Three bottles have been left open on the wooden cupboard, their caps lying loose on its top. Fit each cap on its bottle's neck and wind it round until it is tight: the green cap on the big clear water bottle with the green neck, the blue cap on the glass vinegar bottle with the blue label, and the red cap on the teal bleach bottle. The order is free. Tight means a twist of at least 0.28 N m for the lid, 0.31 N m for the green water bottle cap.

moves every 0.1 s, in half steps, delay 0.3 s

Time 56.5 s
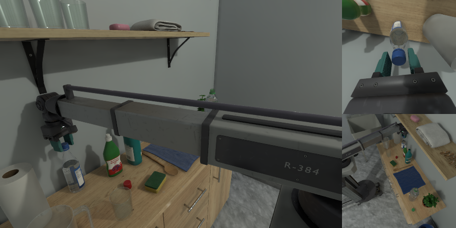C523 R388596397500600500483500401041e410547386

R500500500500500500460
hold
hold
hold
hold
hold
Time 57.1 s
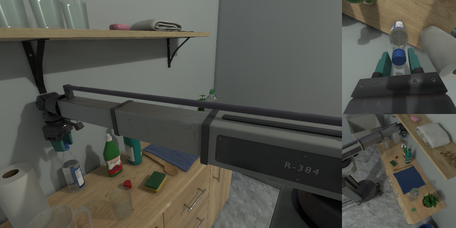C523 R388596397500600499496499400041e410547386

hold
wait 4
R500502500
hold
hold
hold
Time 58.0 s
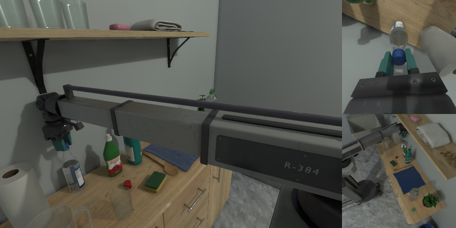C523 R388596397500600499496499400030e410548386

R500502500500534500500
R500502500500570500500
R500502500500594500500
R500502500500598500500
R500502500500596500500
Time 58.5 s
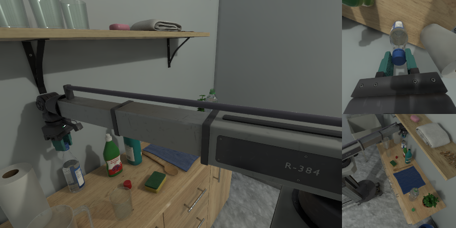C523 R388596397500600500476500403030e410548386

R500502500500596500500
R500502500498596499500
R500502500498592499511
R498500499500562500500
R499500497500530500500
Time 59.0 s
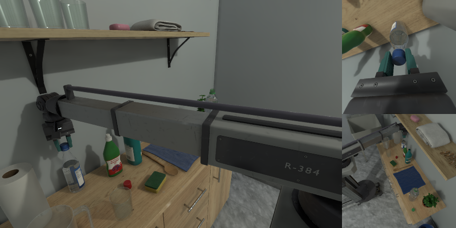C523 R388596397500600500415500448030e410548386

hold
hold
hold
R500500500500494500500
R500500500500466500500
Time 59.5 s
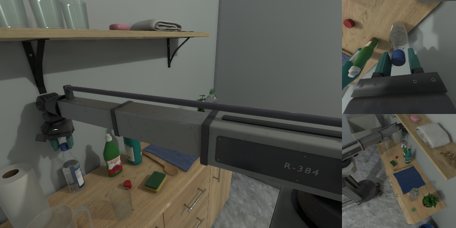C523 R388597397500600500404500473041e410548386

R500500500500432500500
R500500500500410500500
R500500500500404500500
R500500500500404500500
R500500500500404500500
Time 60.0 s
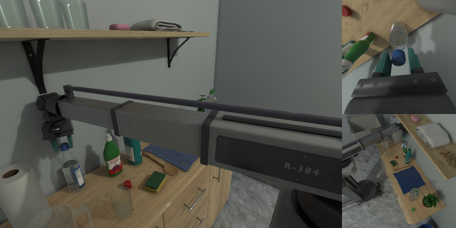C523 R388596397500600500419499442041e410548386

R500500500500404500500
R500500500502410501500
R500500500502440501500
hold
R500500500500494500500
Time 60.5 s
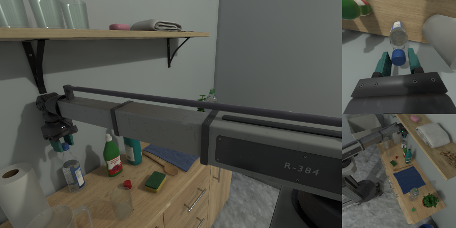C523 R388596397500600500483499401041e410548386

R500500500500500500460
hold
hold
hold
hold
hold
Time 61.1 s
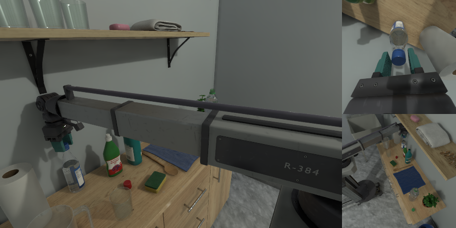C523 R388596397500600500496500400039e410548386

R500500500
hold
hold
hold
R500502500
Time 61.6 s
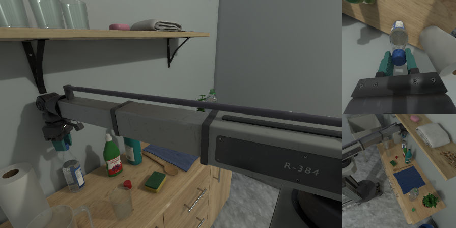C523 R388596397500600500496500400030e410548386

hold
hold
hold
R500502500498534499500
R500502500498570499500
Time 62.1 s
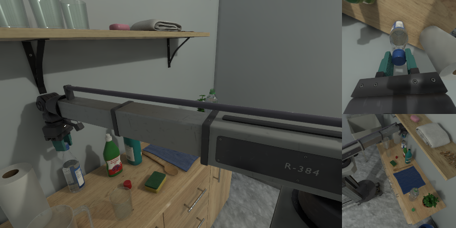C523 R388596397499600500496500400030e410548386

R500502500498592499500
R500502500498596499500
R500502500498596499500
R500502500498598499500
R498502499498598499500
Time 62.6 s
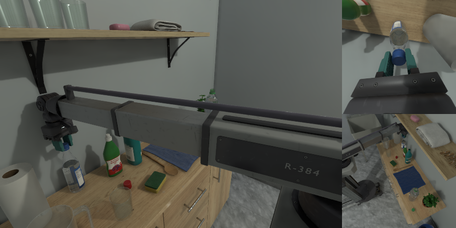C523 R388597397499600500454500411030e410548386

R498502499498592499511
R498502499498562499500
hold
hold
hold
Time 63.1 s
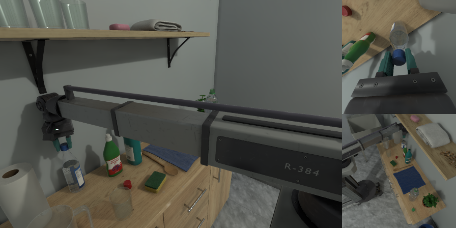C523 R388597397500600500406500467030e410548386

R500500500500500500500
R502498501500494500500
R500500500500466500500
R500500500500432500500
R500500500500410500500
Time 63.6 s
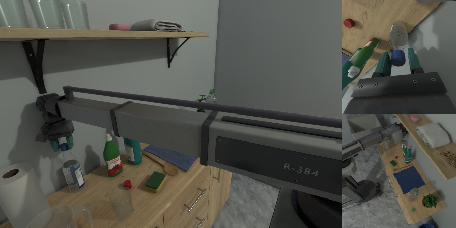C523 R388597397500600500404500473041e410548386

R500500500500406500500
R500500500500406500500
R500500500500404500500
R500500500500402500500
R500500500500410500500
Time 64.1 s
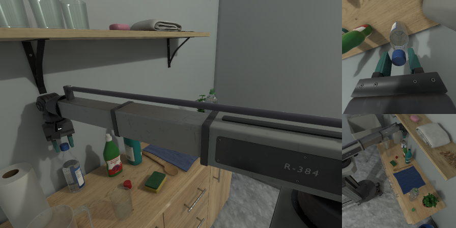C523 R388597397500600500435500424041e410548386

R500500500500440500500
R500500500500472500500
hold
R500500500500500500460
R500500500500500500460
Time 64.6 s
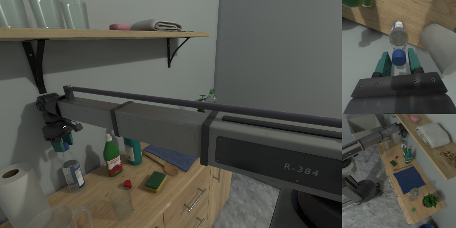C523 R388597397500600500495500400041e410548386

R500500500500500500460
hold
hold
R500500500500500500465
hold
hold
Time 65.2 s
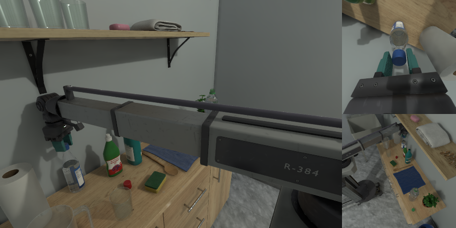C523 R388597397500600500496500400031e410548386

hold
hold
hold
hold
R500502500
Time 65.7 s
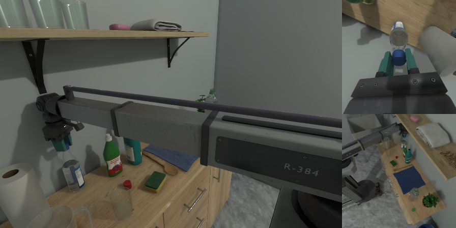C523 R388597397500600500496500400030e410548386

R500504500
R500508500
hold
hold
hold
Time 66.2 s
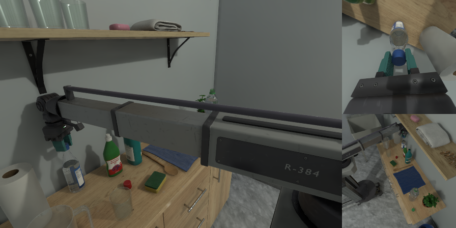C523 R388597397500600500496500400030e410549386

R496508503498540499500
R494508504498578499500
R494508504498604499500
R494508504501606498500
R495506502500608500500
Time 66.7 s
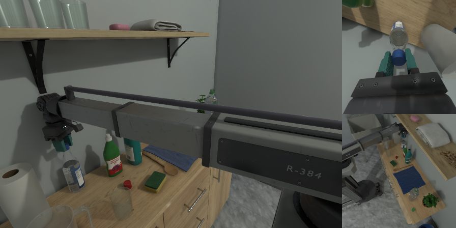C523 R388597397499600500474500403030e410549387

R495506502500602500500
R495506502500570500500
hold
R495506502500508500500
hold
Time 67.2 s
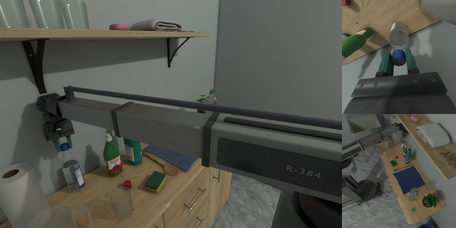C523 R388597397500600500413500451030e409549387

hold
hold
R495508502
hold
hold
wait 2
